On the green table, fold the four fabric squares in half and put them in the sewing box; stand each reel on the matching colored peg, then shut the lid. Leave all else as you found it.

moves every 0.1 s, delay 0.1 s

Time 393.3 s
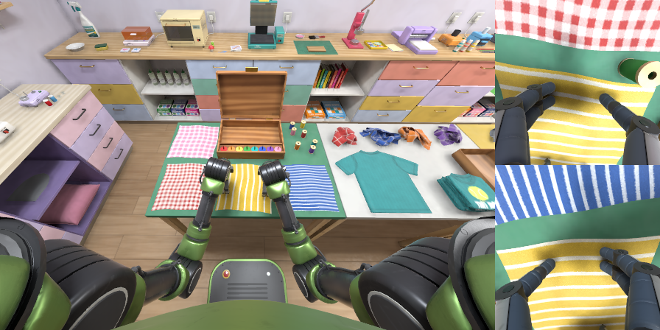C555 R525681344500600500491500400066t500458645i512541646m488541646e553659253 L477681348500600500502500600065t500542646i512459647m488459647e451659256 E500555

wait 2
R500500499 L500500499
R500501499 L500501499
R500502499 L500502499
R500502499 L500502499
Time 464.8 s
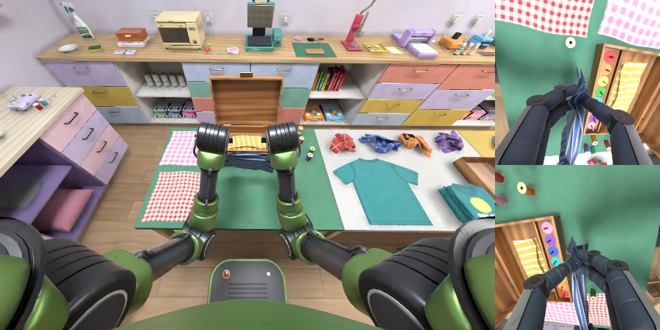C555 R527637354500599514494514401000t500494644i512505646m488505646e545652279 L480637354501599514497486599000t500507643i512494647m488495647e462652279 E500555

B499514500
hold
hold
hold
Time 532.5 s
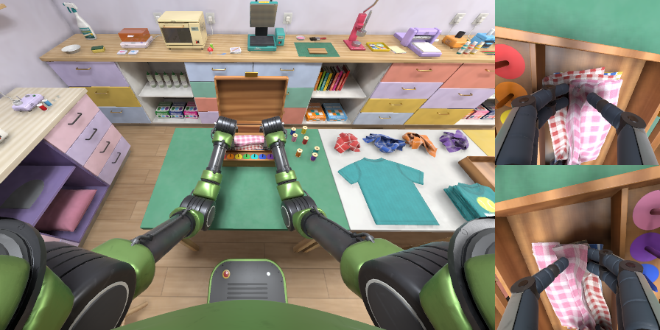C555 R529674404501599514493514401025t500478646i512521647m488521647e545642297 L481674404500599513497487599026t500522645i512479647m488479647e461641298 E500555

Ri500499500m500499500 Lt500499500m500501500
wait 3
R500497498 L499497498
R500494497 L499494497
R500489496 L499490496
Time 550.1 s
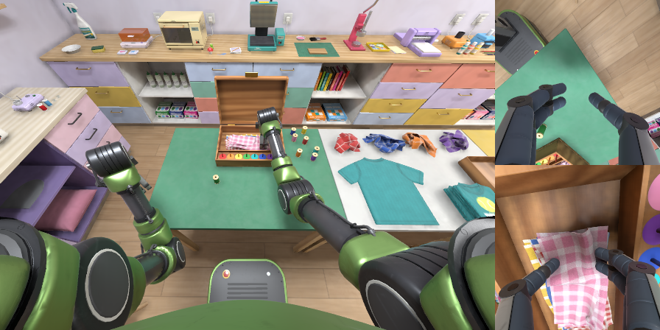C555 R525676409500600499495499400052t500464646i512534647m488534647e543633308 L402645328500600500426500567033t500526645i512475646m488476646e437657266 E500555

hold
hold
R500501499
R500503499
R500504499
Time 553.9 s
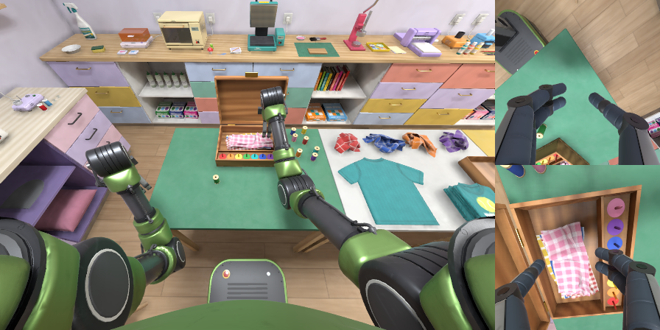C555 R526651406500600499495499400075t500442646i512534647m488534647e542630311 L402645328500600500426500567033t500526645i512475646m488476646e437657266 E500555

R494500492t500512500
R487500486t500512500
R481500481500501500500t500512500
R475501475t500512500
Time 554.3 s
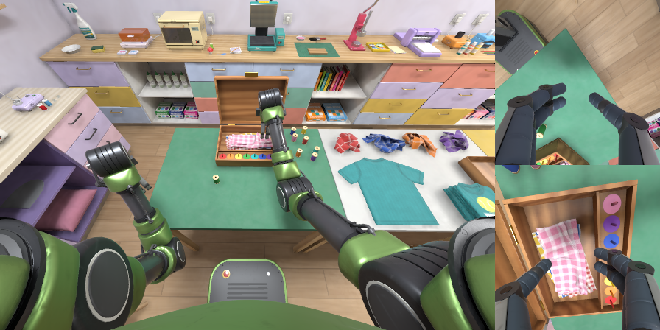C555 R522651402500600500495500400061t500455646i512532647m488532647e541632308 L402645328500600500426500567033t500526645i512475646m488476646e437657266 E500555

R471502471500501500500t500512500
R469502469t500503499i500496499m500496499
R468502468500501500500t500512498i500488498m500488498
R468501468t500504500i500498500m500498500
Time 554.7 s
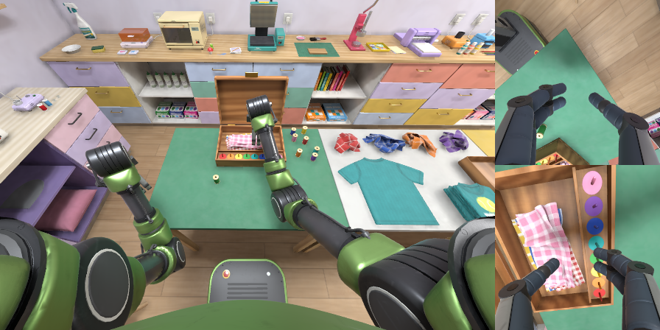C555 R511652391500600500493500400046t500465645i512529646m488529646e536636302 L402645328500600500426500567033t500526645i512475646m488476646e437657266 E500555

R468502468500501500500t500514498i500493499m500493499
R467502468t500498501i500506501m500506501
R467503468500501500500
R468503468
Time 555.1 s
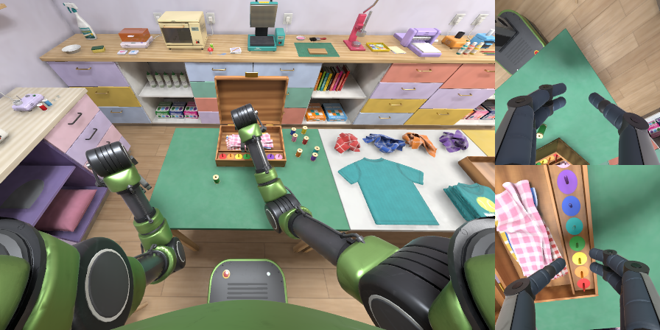C555 R500653382500600500493500400038t500472645i512527646m488527646e532639296 L402645328500600500426500567033t500526645i512475646m488476646e437657266 E500555

R468504469499501500500
R468506469
R468507469i500501500m500501500
R468508470
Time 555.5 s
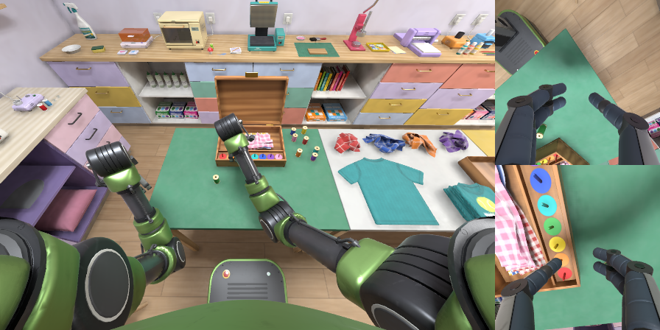C555 R486656369501600500491500400046t500468646i512531647m488531646e527642289 L402645328500600500426500567033t500526645i512475646m488476646e437657266 E500555

R468508471
R468509471
R468509470
R471508473
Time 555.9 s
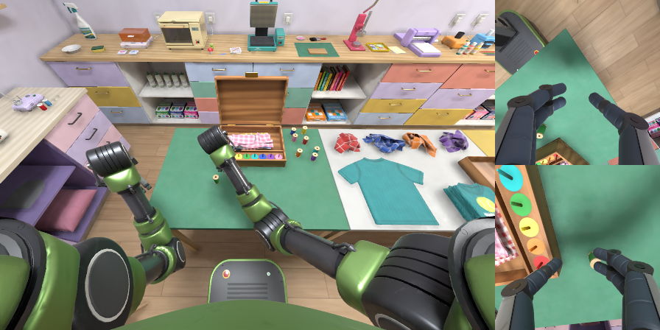C555 R476659360501600500491500400047t500468646i512532647m488531646e524643285 L402645328500600500426500567033t500526645i512475646m488476646e437657266 E500555

R476506477
R483504483
R489503488
hold
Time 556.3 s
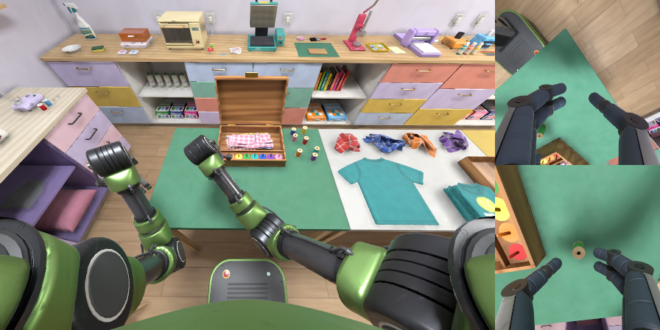C555 R467661352501600499491500400047t500468646i512532647m488531646e520644280 L402645328500600500426500567033t500526645i512475646m488476646e437657267 E500555

R498500497
hold
hold
hold
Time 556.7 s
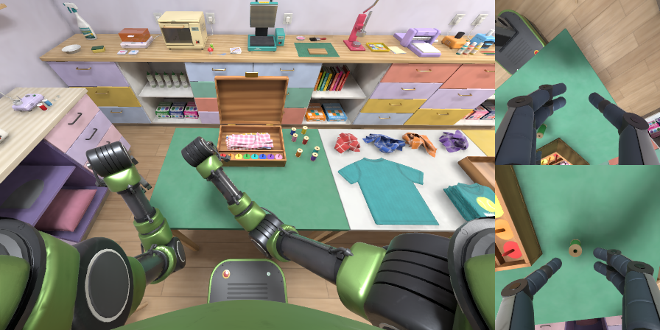C555 R466661352501600499491499400047t500468646i512532647m488531646e520644280 L402645328500600500426500567033t500526645i512475646m488476646e437657266 E500555

R501501500
R501503500
R501507501
R500509501
R499512502501500501500
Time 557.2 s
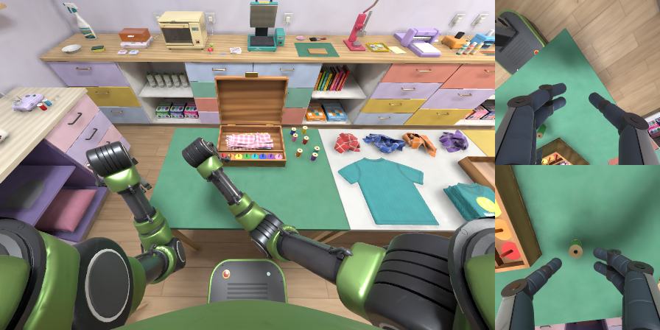C555 R466664352501600499491499400047t500468646i512532647m488531646e520644280 L402645328500600500426500567033t500526645i512475646m488476646e437657266 E500555

R499513502
R500513501
R500513501
R501513500
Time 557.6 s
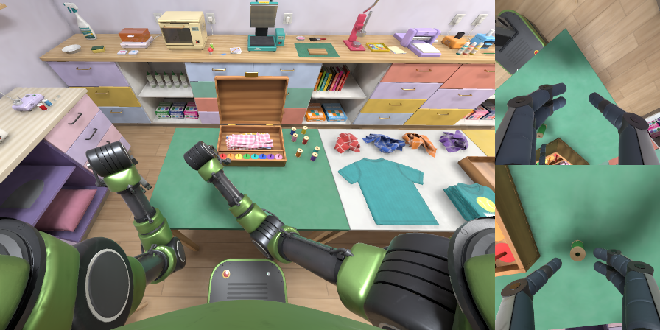C555 R465669353500600500491500400047t500468646i512532647m488531646e521645279 L402645328500600500426500567033t500526645i512475646m488476646e437657266 E500555

R501514500
R501513499
R501512499
R501509499
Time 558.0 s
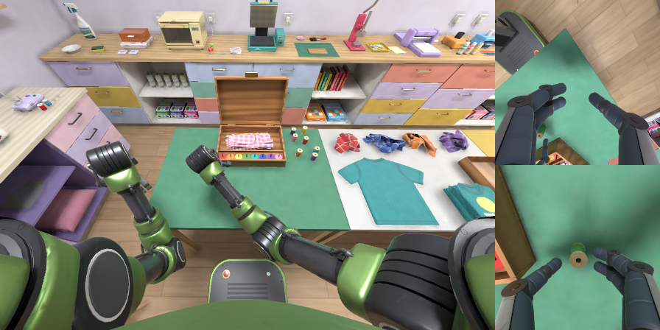C555 R465673353500600500491500400047t500468646i512532647m488531646e522646278 L402645328500600500426500567033t500526645i512475646m488476646e437657266 E500555

R501506499
hold
hold
hold
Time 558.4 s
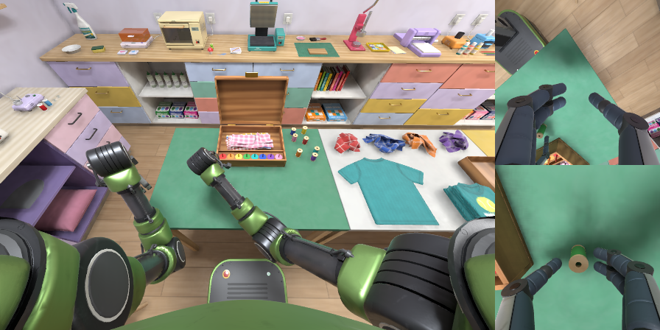C555 R465676353500600500491500400047t500468646i512532647m488531646e523646278 L402645328500600500426500567033t500526645i512475646m488476646e437657266 E500555

Rt500504500i500496500m500496500
Rt500512500i500488500m500488500
Rt500512500i500488500
Rt500512500i500488500m500488500
Rt500502500i500498500m500499500
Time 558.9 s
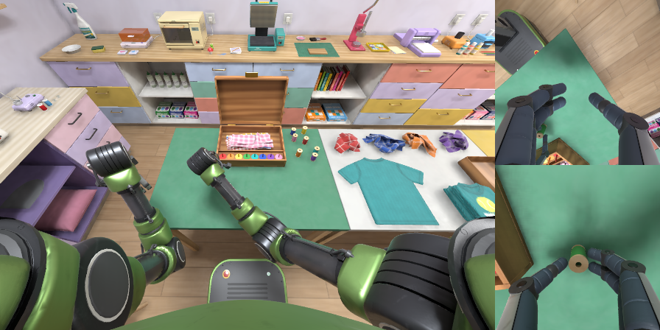C555 R465675353500600500491500400024t500480646i512520647m488520646e523646278 L402645328500600500426500567033t500526645i512475646m488476646e437657266 E500555

Rt500506498i500495499m500495499
Rt500509497i500493498m500494498
Rt500507498i500495499m500495499
Ri500495499m500496499
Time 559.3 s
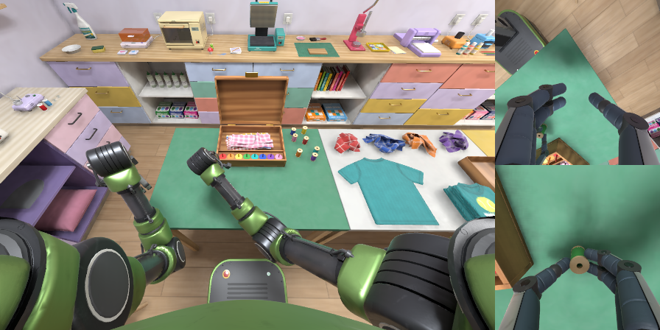C555 R465675353500600500491500400017t500483645i512518646m488518646e523646278 L402645328500600500426500567033t500526645i512475646m488476646e437657266 E500555

Rt500506498i500494498m500495499
Rt500507497i500492497m500494498
hold
Rt500508497m500494498
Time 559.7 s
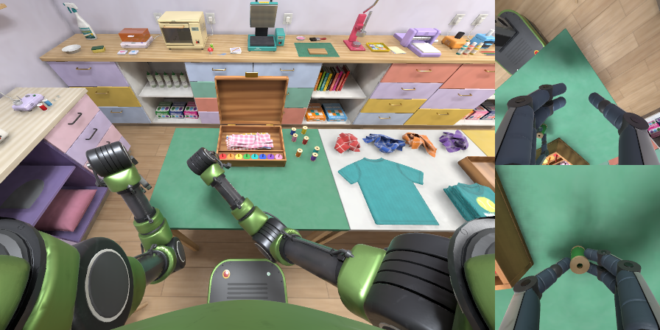C555 R465675353500600500491500400017t500483644i512518646m488517646e523646278 L402645328500600500426500567033t500526645i512475646m488476646e437657266 E500555

hold
Rm500494498
Rm500493498
Rt500509497i500492497
R501496499
R501491499i500491497
R501482499m500493498
R502475500t500510497
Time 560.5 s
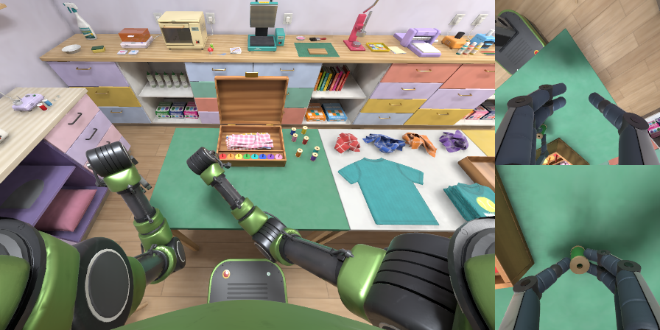C555 R465674353500600500491500400016t500484644i512517646m488517646e522646278 L402645328500600500426500567033t500526645i512475646m488476646e437657266 E500555

R505470503
R509469506m500492497
R514471510t500510496i500490497
R518474513
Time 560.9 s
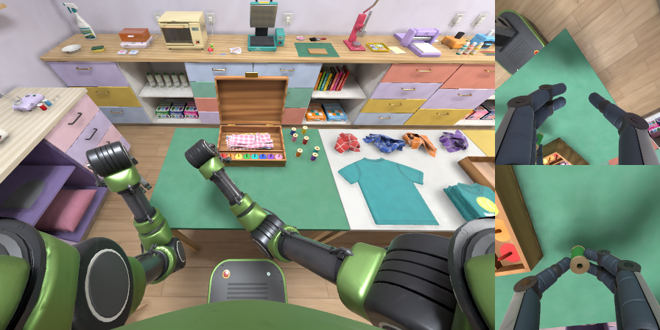C555 R467665354500600500491500400016t500484645i512517646m488517646e521644280 L402645328500600500426500567033t500526645i512475646m488476646e437657267 E500555

R522478517t500511496
R525483519
R527489521499500500500
R528493522
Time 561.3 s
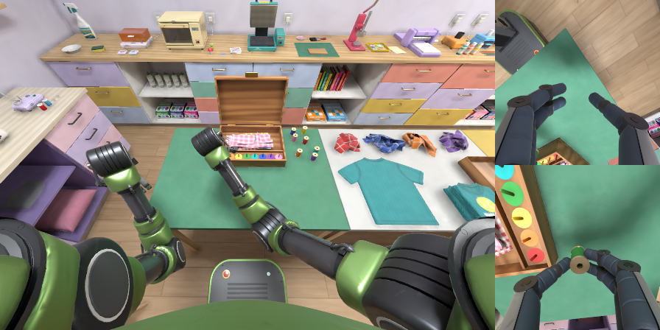C555 R475656361500600500491500400016t500484644i512517646m488517646e523642286 L402645328500600500426500567033t500526645i512475646m488476646e437657266 E500555

R529497524499500500500
R530499524499500500500
R530500524499500500500
R529499523499500500500
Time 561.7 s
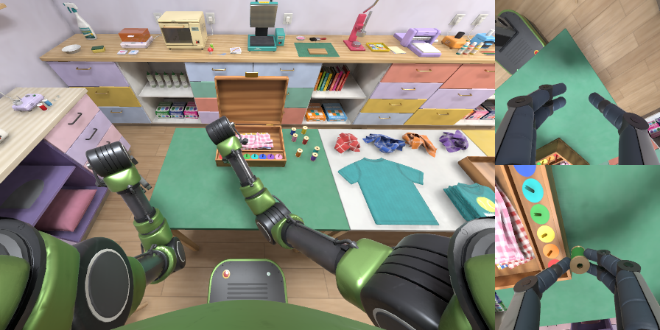C555 R484655369500600498491498400016t500484644i512517646m488517646e526641290 L402645328500600500426500567033t500526645i512475646m488476646e437657266 E500555

R528499523499501500500
R528499523499500500500
R527502521
R525503519499500500500
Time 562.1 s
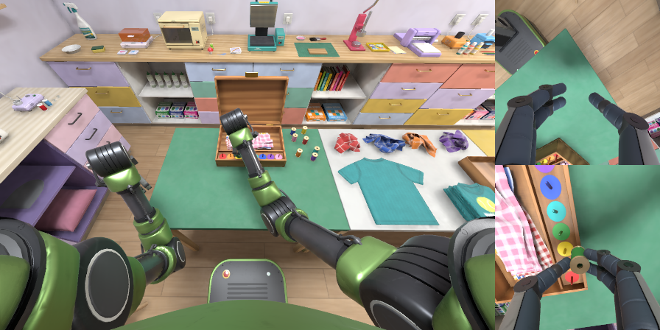C555 R496655379500600496491496400016t500484644i512517646m488517646e530639296 L402645328500600500426500567033t500526645i512475646m488476646e437657266 E500555

R519503514
R512502509
R507501503
R503500500
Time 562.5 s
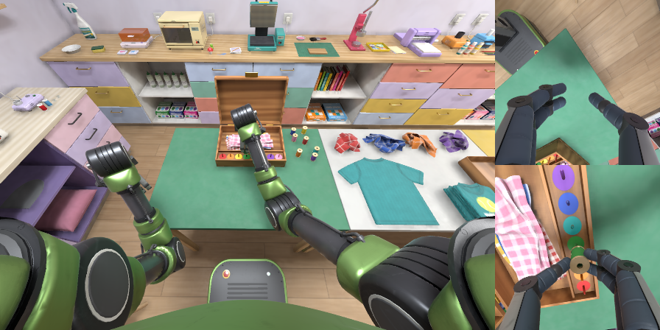C555 R501656383500600495491495401016t500484644i512517646m488517646e532638298 L402645328500600500426500567033t500526645i512475646m488476646e437657266 E500555

hold
hold
R501500500
R502501500
R502503500
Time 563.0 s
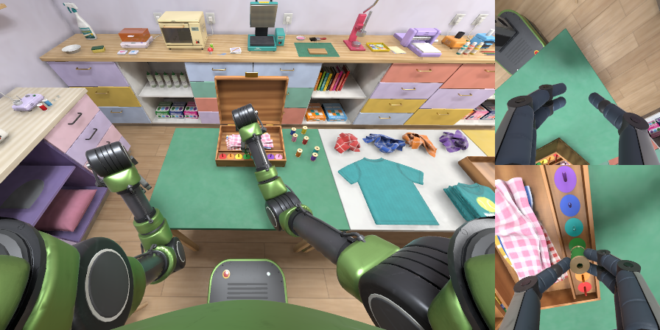C555 R502657384500600495491495401016t500484644i512517646m488517646e533638298 L402645328500600500426500567033t500526645i512475646m488476646e437657266 E500555

R501504500
R501505499
R501504499
R501504499
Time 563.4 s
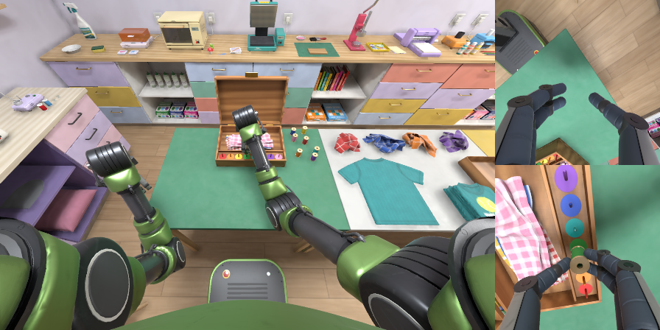C555 R502658384500600495491495401016t500484644i512517646m488517646e533639298 L402645328500600500426500567033t500526645i512475646m488476646e437657266 E500555

R501504499
R501505499
R501505499
R501504499
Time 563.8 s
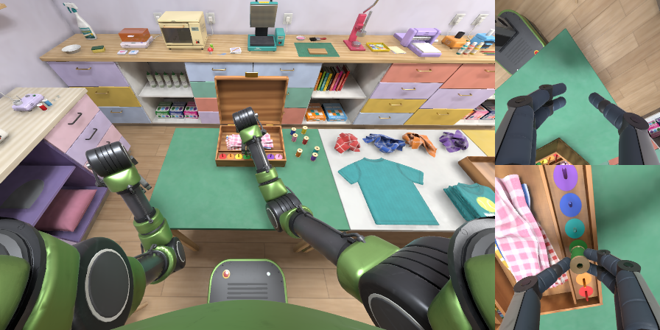C555 R502661384500600495491495401016t500484644i512517646m488517646e533639297 L402645328500600500426500567033t500526645i512475646m488476646e437657266 E500555

R501504499
hold
hold
hold
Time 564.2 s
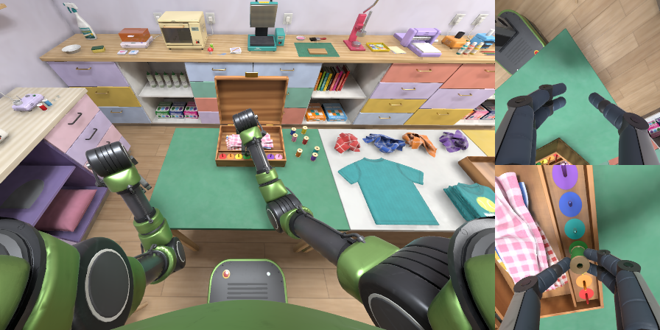C555 R502662384500600495491495401016t500484644i512517646m488517646e533640296 L402645328500600500426500567033t500526645i512475646m488476646e437657266 E500555

R501501499
R501503499
R501505499
R501506499
R501506499
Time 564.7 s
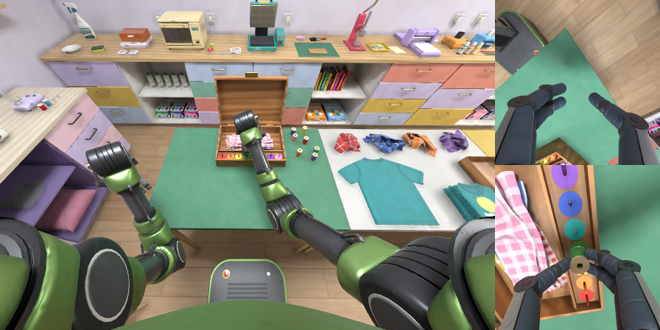C555 R502663384500600495491495401016t500484644i512517646m488517646e534640296 L402645328500600500426500567033t500526645i512475646m488476646e437657266 E500555

R501506499
R501504499
R501503499
R500502499
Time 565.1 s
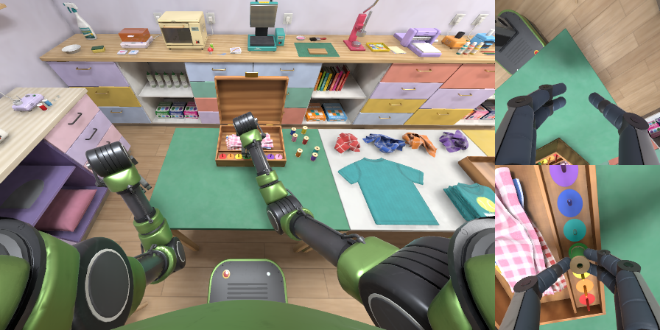C555 R502666384500600495491495401016t500484644i512517646m488517646e534640295 L402645328500600500426500567033t500526645i512475646m488476646e437657266 E500555

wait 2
R501501499t500505499i500494499m500496499
Rt500501500i500499500m500500501
Rt500498500i500501500m500502500
Rt500497500i500503500m500503500
Rt500496500i500504500m500504500
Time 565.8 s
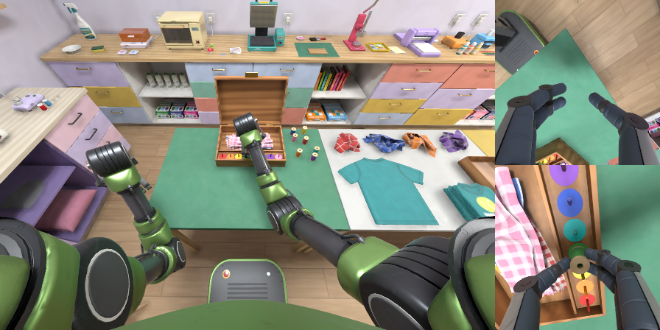C555 R502666384500600496491496401019t500482645i512519647m488518646e534641295 L402645328500600500426500567033t500526645i512475646m488476646e437657266 E500555

Rt500492500i500508500m500508500
Ri500506500
Rt500494500
Rm500502500
